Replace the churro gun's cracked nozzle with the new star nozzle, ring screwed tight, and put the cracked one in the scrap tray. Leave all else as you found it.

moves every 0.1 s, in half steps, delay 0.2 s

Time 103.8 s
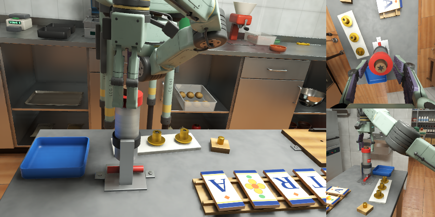C524 R488546368500600500465500406067e537521435

R500500500500606498500
R500500500500604500500
R500500500500606500500
R500500500500606500500e500508496
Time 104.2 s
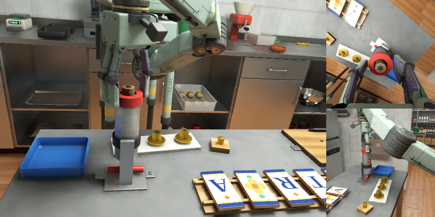C524 R488546368500600500409499459067e537525433

R500500500500606500500e500500500
R500500500500608500500e498498500
R500500500500608500500e498498500
R500500500500606500500e498498498
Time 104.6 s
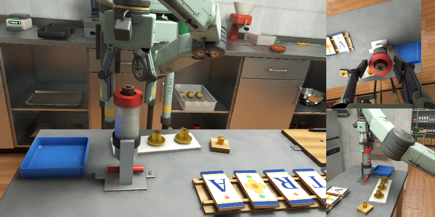C524 R488546368499600500404499528067e537526432

R500500500500602500500e500498500
R500500500500584500500
R500500500500562500500e500498500
R500500500500532500500
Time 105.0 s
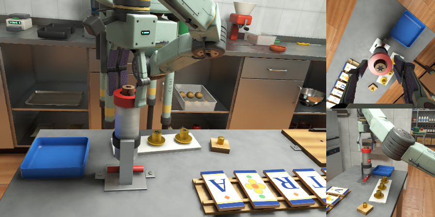C524 R488546368500600500447499585067e537526432

R500500500
hold
hold
R500498500500498500460
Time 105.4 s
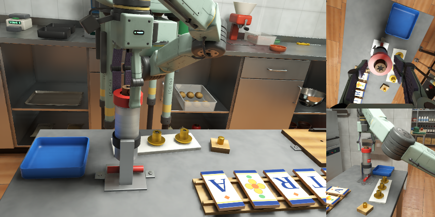C524 R488546368500600500460499592067e537525432

R500496500500494500460
R500498500500476500460
R500500500500452500460
R500500500500426500460
R500500500500404500490
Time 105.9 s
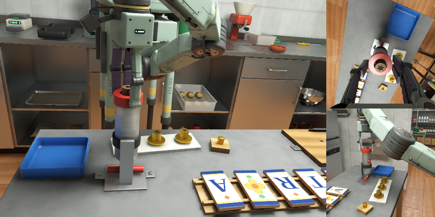C524 R488545368500600500449500586057e536524433

R500500500500394500490
R500500500500394500490
R500502500500394500500
R498502500500394500500
